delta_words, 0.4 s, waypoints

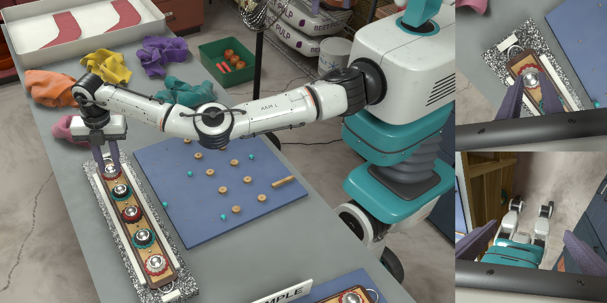R 332 643 1292, 6 95 -31, 84 12 54, 128. L -315 859 800, 0 100 0, 100 0 6, 29. Base. Camera 923, 0 71 71, 100 0 0

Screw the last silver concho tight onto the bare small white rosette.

R right 0 L down 1 away 1 cw 51 close 29 B500500500
